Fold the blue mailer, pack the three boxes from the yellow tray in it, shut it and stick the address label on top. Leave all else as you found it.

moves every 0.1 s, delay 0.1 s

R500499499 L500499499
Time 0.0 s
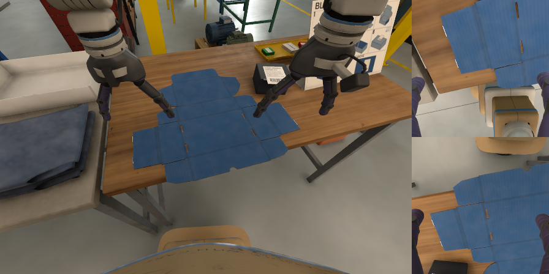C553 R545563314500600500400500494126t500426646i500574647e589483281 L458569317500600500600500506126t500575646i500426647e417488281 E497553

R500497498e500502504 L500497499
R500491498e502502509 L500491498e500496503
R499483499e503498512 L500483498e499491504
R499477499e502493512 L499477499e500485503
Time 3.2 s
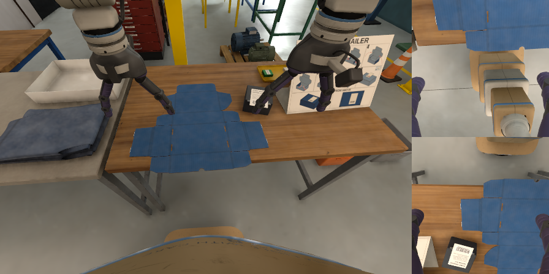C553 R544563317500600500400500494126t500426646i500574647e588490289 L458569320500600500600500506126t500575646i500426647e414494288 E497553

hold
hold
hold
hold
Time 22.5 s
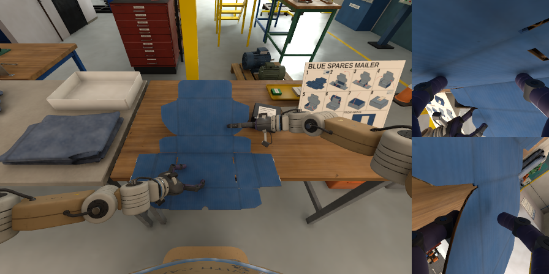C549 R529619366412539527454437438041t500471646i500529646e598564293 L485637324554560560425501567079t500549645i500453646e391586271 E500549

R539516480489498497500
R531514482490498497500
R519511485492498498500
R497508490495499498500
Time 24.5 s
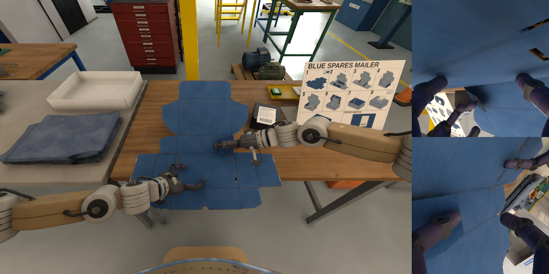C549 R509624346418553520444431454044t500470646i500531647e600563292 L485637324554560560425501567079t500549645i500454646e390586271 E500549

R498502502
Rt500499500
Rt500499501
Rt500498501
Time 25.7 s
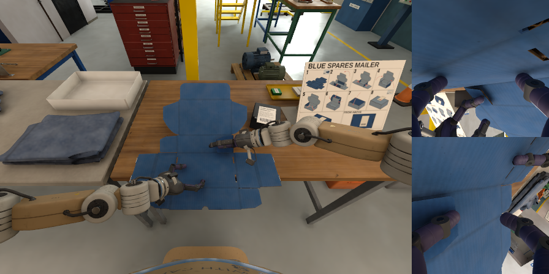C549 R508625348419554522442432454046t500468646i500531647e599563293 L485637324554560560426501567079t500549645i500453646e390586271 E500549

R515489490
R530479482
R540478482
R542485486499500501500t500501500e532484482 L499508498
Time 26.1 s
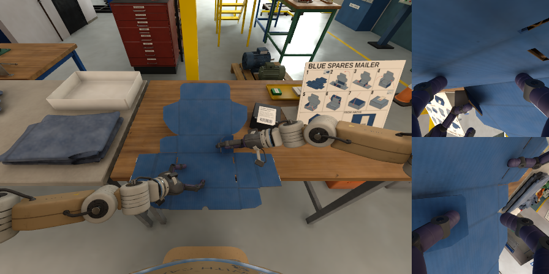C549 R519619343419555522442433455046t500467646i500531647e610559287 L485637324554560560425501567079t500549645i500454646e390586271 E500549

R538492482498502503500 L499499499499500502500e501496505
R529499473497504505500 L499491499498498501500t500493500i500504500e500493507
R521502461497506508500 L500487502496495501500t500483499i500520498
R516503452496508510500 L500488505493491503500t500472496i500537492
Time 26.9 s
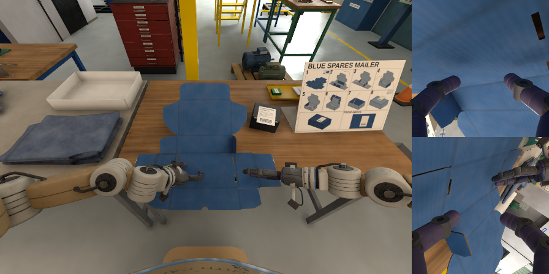C549 R534621313416542534448419473046t500468646i500531647e630560261 L485633327538573557414506551056t500538646i500466646e397584279 E500549

R476511456493513506500 L497499510487486506500
R473512457493513505500 L498499509487487506500e546490523
R472513457492513505500e485535489 L500498509487487505500e539472531
R472513462492512506500 L499498509487486505500e532455535
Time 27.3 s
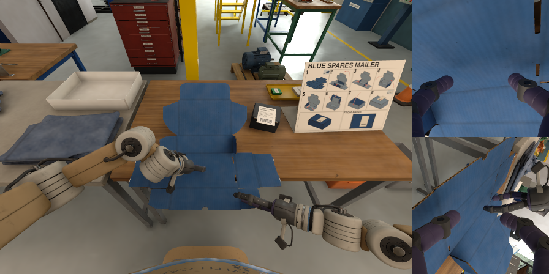C549 R524626295420540545452412492046t500468646i500531647e629570253 L484633331523585548405507532063t500540646i500461647e414583286 E500549

R469515476491511507500 L498498509487486506500e529451531
R468518489490510508500 L497498509487486506500e530456522
R468518500490509508500 L498499509487487505500e530467513
R472515509491507507500 L499500508489488504500e528475507
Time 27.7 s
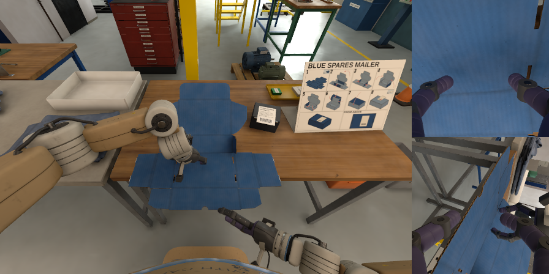C549 R510634287424538552464408514046t500468646i500531647e615590249 L483633336505594533400503508064t500540646i500460647e430562300 E500549

R482509520494504505500 L499505505492492503500e521485503
R491500528497502502500 L499510503495496502500e514492501
R497485521 L499513500e507499500
R498472511499500500500 L499513499500499500500e503502499
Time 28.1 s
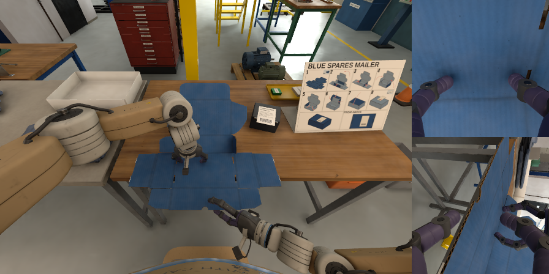C549 R505636296424537553469407521046t500468646i500531647e610592253 L483636338500597525400500500063t500541646i500461646e436557301 E500549

R499466509 L497511498
R499467515 Lt500500501
R499471521t500505499 L497511498i500497502
R499475527t500507499
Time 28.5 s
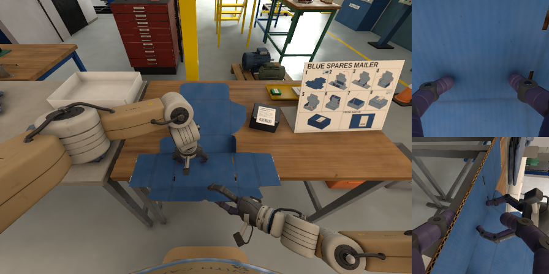C549 R505622302424538553469407522050t500464647i500531647e613586262 L483636339500597526400500500063t500541645i500461645e436557302 E500549

R499483532t500508499
R499490536 Li500497502
R499498536t500507499
R499503534t500507499 Lt500500502i500496503
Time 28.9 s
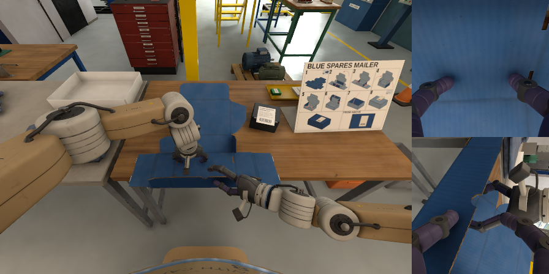C549 R504618316424538553469407522046t500468646i500531647e613581270 L483636339500597526400500500063t500540645i500461645e436557302 E500549

R500503522
Li500496503
R500500502
Rt500499500
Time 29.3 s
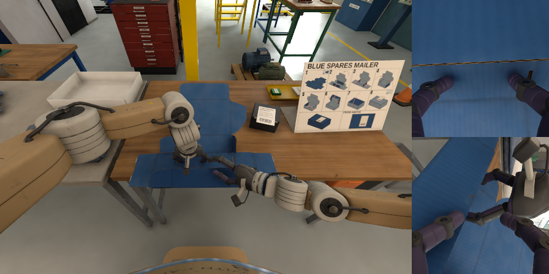C549 R505619321424538553470407522041t500473645i500531647e612580272 L483636339500597526400500500062t500540647i500461646e437557302 E500549

Rt500498500 Li500495502
Rt500497501 Lt500501500
R500499498t500496501
R500497482t500496501e504501495 Li500494502
R501496465500500499500t500490501i500505500
R508498462497498499500t500488501i500506500
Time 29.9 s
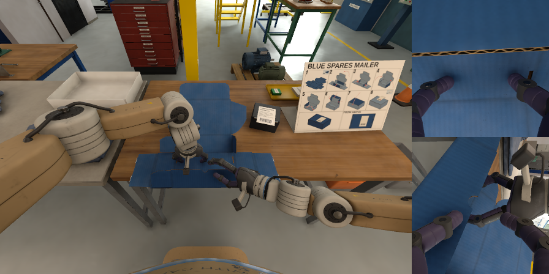C549 R505618314424538553469407522045t500469646i500531647e614581269 L484636339500597525400500500062t500540646i500461646e436557302 E500549

R518502469493497498500t500489500 Lt500502501i500493502
R530506482489495497500
R539508492486494496500t500500499
R544508499485494495500t500503500 Li500492502
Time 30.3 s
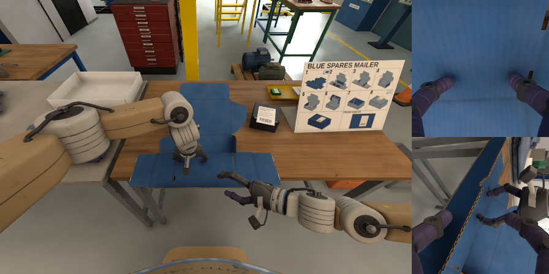C549 R517621305423548542464413533061t500459646i500536646e624571264 L483636339500597526400500500062t500540646i500461646e436557302 E500549

R544508502485494495500
R543508506485494495500
R539506510485494495500t500501500 Li500491502
R523499520487496497500
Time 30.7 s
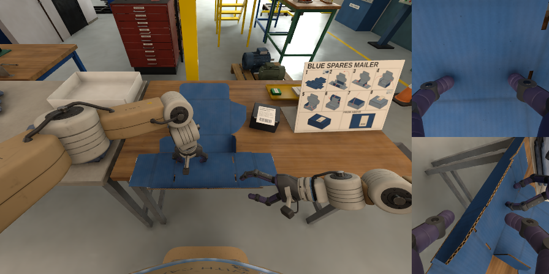C549 R535624307424560524455424547058t500462646i500536646e631558262 L483636339500597526400500500062t500540646i500461646e436557302 E500549

R506493530488497499500e489490526
R494491534487498499500e481492536 Li500490502
R489491534485498498500
R483493530484498497500t500501500 Lt500502500
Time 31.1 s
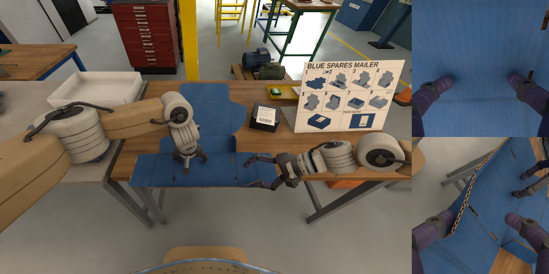C549 R536622318424564511453434558058t500461646i500536646e626555271 L483636339500597526400500500062t500540646i500461646e436557302 E500549

R476494525484498497500 Li500490502
R470496519484498496500t500502500 Li500489502
R467499512485499495500
R466502504487499494500
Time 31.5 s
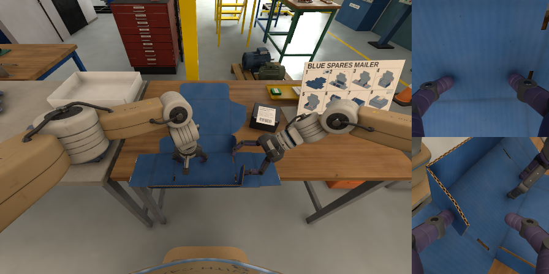C549 R526621327427568492448452570058t500461646i500536646e611554288 L483636338501597525400501500062t500540646i500461646e436557301 E500549

R466505497490499495500t500503500 Lt500503501i500489502
R470507491494500497500
R474509485 Li500488502
R479509481
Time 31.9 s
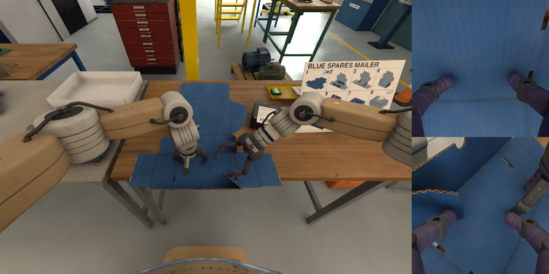C549 R511624324431571483445465575056t500464646i500536646e595556297 L484636338501597525400501500063t500540646i500461646e436557301 E500549

R484509481
R492505489t500499500
R497501496500500500500 Li500487502
Lt500504501
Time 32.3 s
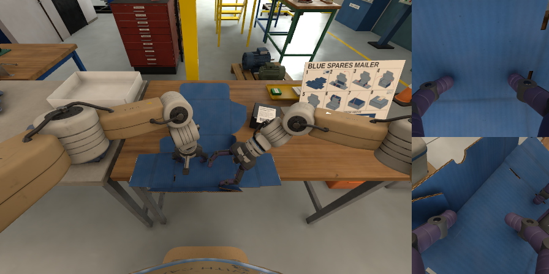C549 R507627319431571483445465575055t500464646i500536646e595559296 L483636338501597526400501500063t500540646i500461646e436557301 E500549

Rt500498500
hold
Rt500498500
Rt500498500 Lt500504502
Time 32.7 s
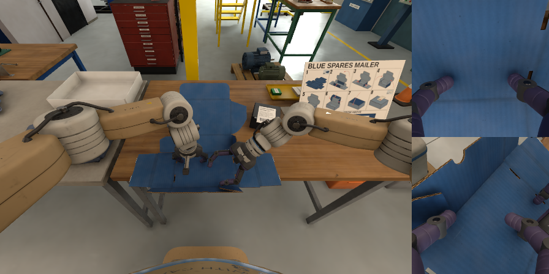C549 R507627319431571483445465575056t500463646i500536646e595559296 L483636338501597525400501500063t500540646i500461646e436557301 E500549

R502498501 Li500486502
R515491511 Lt500505502
R530484521500499500500 Lt500505501
R540484518e515479498 Lt500506501
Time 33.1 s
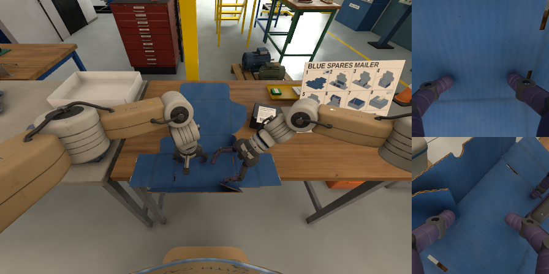C549 R512624323431571483445465575057t500462646i500536646e596557296 L483636338500597526400500500062t500539647i500460647e436556302 E500549

R543487512500501500500i500502500 Lt500506500
R535494506498506501500
R525500502497510501500 Lt500506500
R516504501496514502500 Li500485501
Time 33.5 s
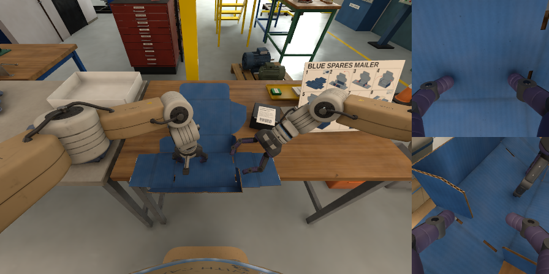C549 R529621328429569486451466580059t500462646i500538646e606552292 L483636338501597526400501500062t500540646i500461647e436557301 E500549

R510505502495517503500 L498510498
R507505502495518503500 L497499499500500500500e499494502
R506505502496518503500 L494486499501501499500t500498500i500497501e491482505
R506505502496518503500 L485479501502503495500t500496500i500507500e470478506
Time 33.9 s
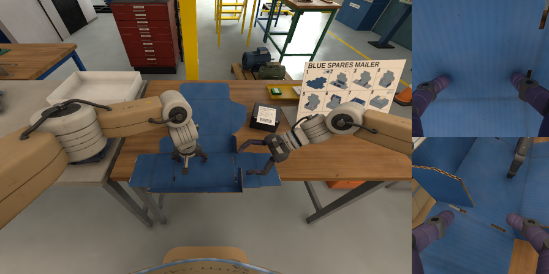C549 R533623329425566500475471592059t500462646i500538646e614557283 L482634338501597526400501500077t500544647i500451648e434553301 E500549

R505504501496518503500 L473479502502506490500t500495500i500508499e447483503
R504504501495518503500 L463485504502508486500t500495500i500510499
R504504502495518504500 L461489505503509484500t500495500i500505499
R504506502496518504500 L465492508503509484500i500505499e434512477
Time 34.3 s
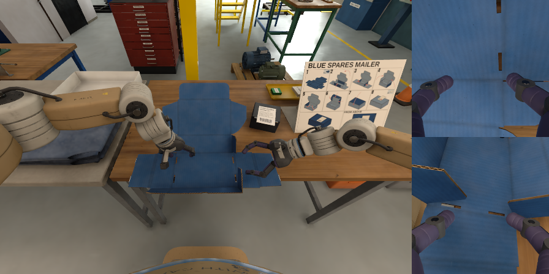C549 R535625330424563514498476597060t500462646i500538646e619561278 L471628340518594528402516509059t500538646i500462647e414549301 E500549

R505506502496518503500 L470495509503509484500t500494499i500509499
R505505502496518503500 L473498510504509484500t500483496i500525494
R505505502495518503500 L474499511504509483500t500501500i500501500
R504505502495518503500 L475499511504509483500t500505501
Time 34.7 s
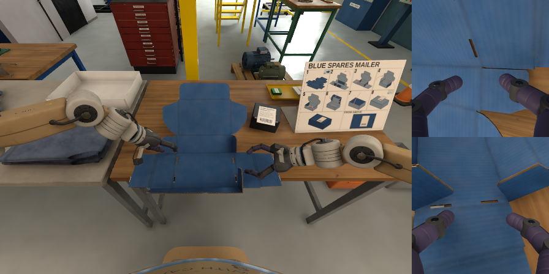C549 R538628332428561532529485595060t500462646i500538646e623565270 L459626345547584528412541525030t500525644i500479644e387554289 E500549

R505505502496518503500 L475499511504509484500
R505505502496518503500e502505493 L477500511504509484500
R506505503496518503500 L480501511504509484500t500501500
R506505503496518503500 L485504512503509484500
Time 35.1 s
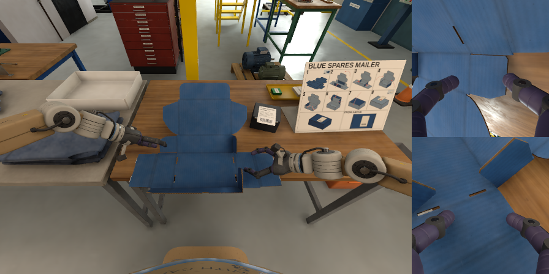C549 R541631334436561546553493584060t500462646i500538646e625568266 L449626350568569524428558538051t500534646i500467646e382558283 E500549

R505506502495518503500 L490506513503509483500
R504509501496514503500 L497508513503508484500
R503511501498509502500 L504507511503507487500
R502513500499505501500 L518504507503504492500
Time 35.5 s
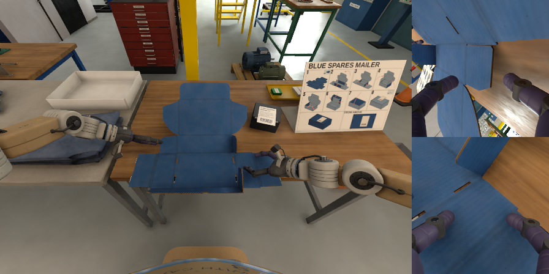C549 R543634335443562555569499572060t500462646i500538646e624571264 L448629355583552518446569548051t500535646i500467646e390562288 E500549

R501513499500502500500 L528500500502501496500
R500509498 L522491488
R500509497 L510482479
L506477476500500500500
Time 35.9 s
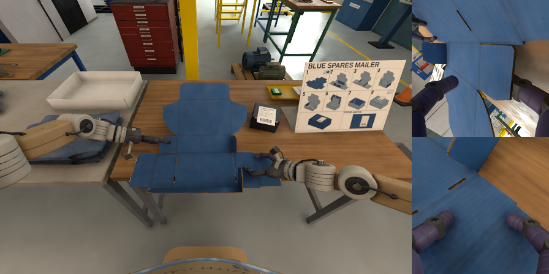C549 R543637337444560557571500570059t500462646i500538646e623573264 L457626353587547517451571551052t500535646i500467646e391565288 E500549

Ri500500501 L510477476
Rt500499501 L517480479
L524484483
L530489489t500498499
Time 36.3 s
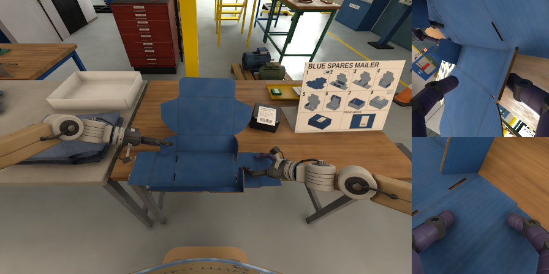C549 R543637337444560557571500570059t500462646i500538646e623573264 L463618344587547517451571551053t500536646i500467646e383565282 E500549

Rt500498501 L533493494
Ri500500502 L533499500500500501500
L532504504499499502500t500498500
L529509508499497503500
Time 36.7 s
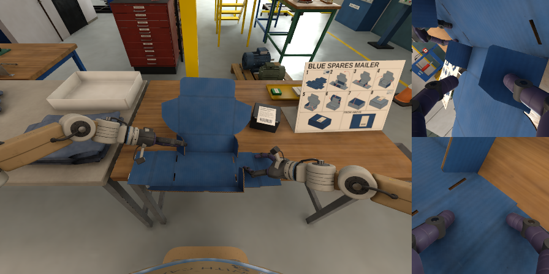C549 R543637337444560557571500570059t500461646i500537647e623573264 L477618344586549517450571550051t500534645i500467646e389567285 E500549

L525513510499495504500e522504512
L520515512499495504500
L514514512500495504500
Ri500502501 L508509506500497503500t500500501
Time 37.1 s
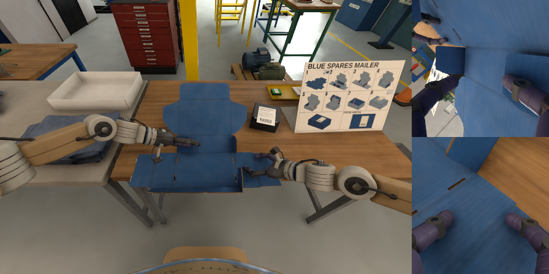C549 R543637337444560557572500570059t500461646i500537647e623573264 L486625349582554522443568546050t500533646i500467646e398569290 E500549

Lt500501501
hold
hold
Ri500503500 Lt500502500
hold
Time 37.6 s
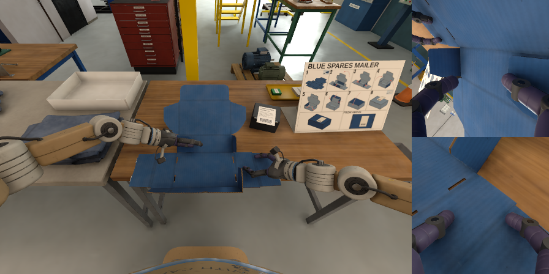C549 R543637337444560557572500570059t500461646i500537647e623573264 L486626350581555522442568545050t500533646i500467646e399570290 E500549

L499499500
Ri500503501 L499499501t500502500
hold
Lt500502500
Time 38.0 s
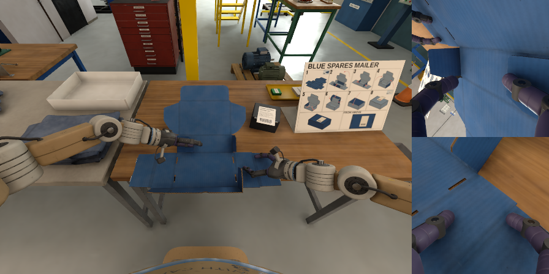C549 R543637337444560557571500570059t500462646i500538646e623573264 L486626350581555523442568545051t500534646i500467646e399570290 E500549

Lt500502500
hold
L492492495t500502500
L478480488
L464476486
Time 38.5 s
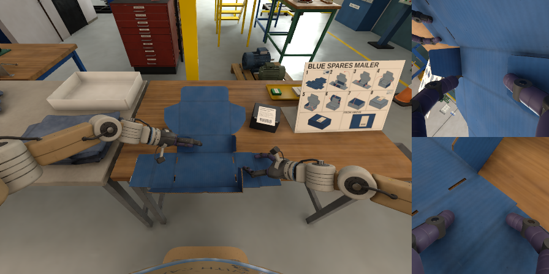C549 R543637337444560557571500570059t500462646i500537646e623573264 L484623349581555523442568545052t500535646i500467646e393568288 E500549

Ri500504501 L457481489
Rt500498500 L456487490497498499500t500499500
L459493485494495498500
L461496478491492497500
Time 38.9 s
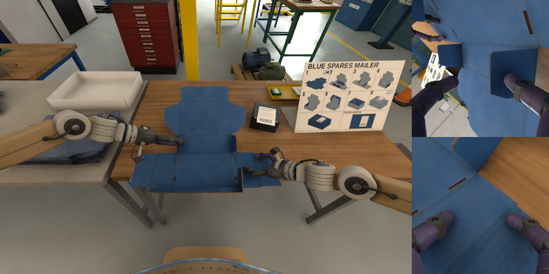C549 R543637337444560557571500570059t500462646i500538646e623573264 L466616344580555524441569542053t500536646i500467646e379564279 E500549

L465496472489490496500t500499500
L466498469488489496500
L467502469488489496500
Ri500504502 L465508470487489495500
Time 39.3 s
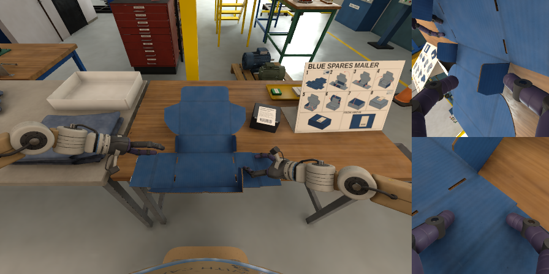C549 R543637337444560557572500570059t500462646i500538646e623573264 L451616332579555527440577520052t500535646i500467646e367561264 E500549

L464516470487490495500
L468519472488491495500
Rt500497501 L475519474488492496500
L491515477487492497500
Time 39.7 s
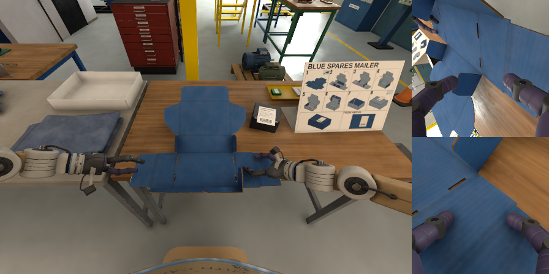C549 R543637337445560558572500570059t500462646i500538647e623574264 L436623320579554529444583496051t500535646i500467646e361558252 E500549

Ri500504501 L513509479486491498500
L529503482485491498500e501502502
L536501483484492499500
L539500483484492499500
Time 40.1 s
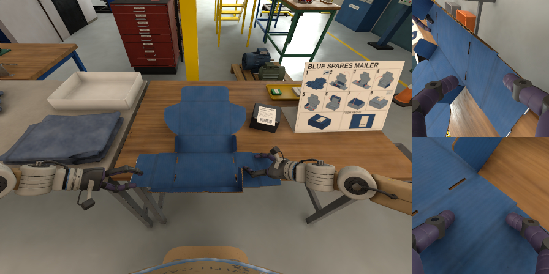C549 R543637337444560557572500570059t500462646i500538647e623574264 L440627312577557528449582475051t500535646i500467646e361559251 E500549

L540500483484492499500
L531496494485494499500
L517490514488498499500
Ri500505501 L507488527489501500500
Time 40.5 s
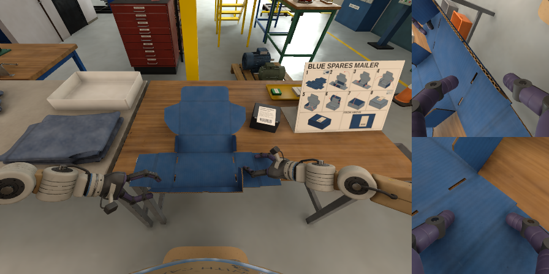C549 R543637337444560557572500570059t500462646i500538647e623573264 L457626308576562521454573449051t500535646i500467646e365564259 E500549

L507487531486503501500
Rt500496501 L513487530484503502500
L521489527483502503500
L527492521484502504500
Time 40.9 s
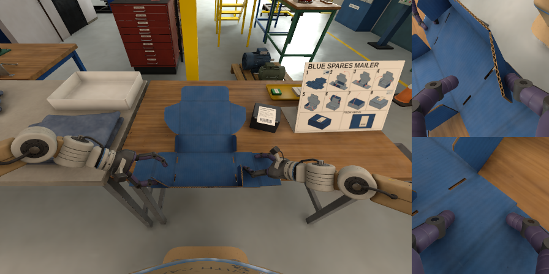C549 R543637337444560557572500570059t500462646i500538647e623573264 L461621320575566505452560436052t500536646i500467646e377564276 E500549

L531495514484502505500t500498500
L533499507486501505500
L534504501488501505500
L532508495492501504500
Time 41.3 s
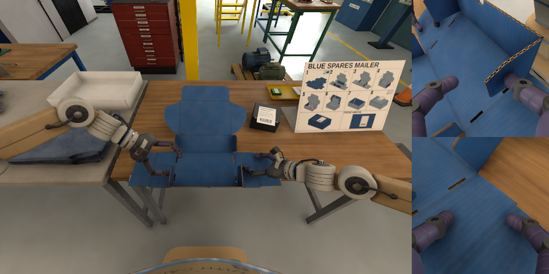C549 R543637337444560557571500570059t500462646i500538647e623573264 L473621325571570488447541426052t500535646i500467646e394562291 E500549

L528510489496500502500
L522512484
L517512482
Rt500496500i500506500 L511509487
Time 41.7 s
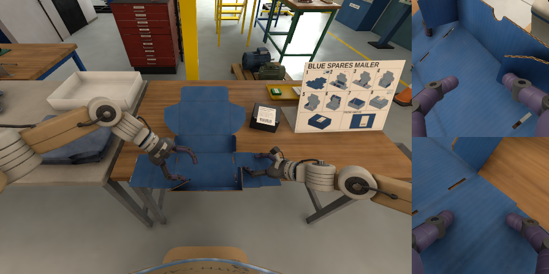C549 R543637337444560557571500570059t500461646i500537647e623573264 L485625320569571484445535424050t500534646i500467646e400567292 E500549

hold
hold
Ri500506501 Lt500501500
hold
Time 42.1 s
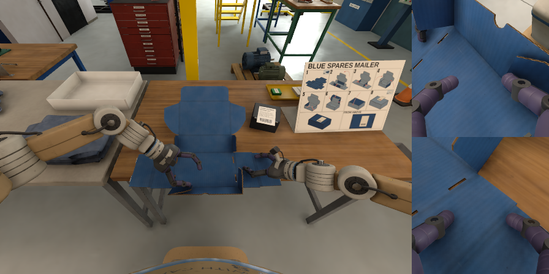C549 R543637337444560557571500570059t500461646i500538646e623573264 L487627317569571484446535424050t500533646i500467646e400568292 E500549

Lt500502500
hold
L492494504t500488500i500511500e495492501
Ri500507502 L477484513t500488500
L464479517t500488500i500512500
L459482512t500497499i500505499
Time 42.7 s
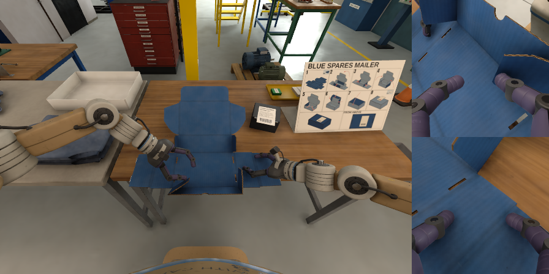C549 R543637337444560557571500570059t500461646i500538646e623573264 L478622322569571484446535424029t500522646i500476646e396562292 E500549

L463487508498497498500t500487496i500519494
L476489508496493496500t500477490i500532485
Rt500496501 L489489512494490495500t500498500i500504500
L499487516492488493500t500509504i500489505
